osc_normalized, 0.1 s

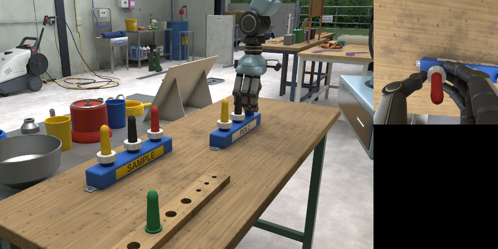R 403 -441 89, 0 1 -100, 28 96 1, 41, tips 0 -31 176, 30 26 177, 0 33 178, -30 26 177. Base. Camera 349 837 425, 21 -93 -31, -98 -22 0

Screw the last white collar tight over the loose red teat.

[-0.003, 0.003, -0.001, 0.001, -0.003, -0.326, 0.67, 0.000, 0.000, 0.000, 0.000, 0.000, 0.000, 0.000, 0.000, 0.000, 0.000, 0.000, 0.000, 0.000, 0.000, 0.000]
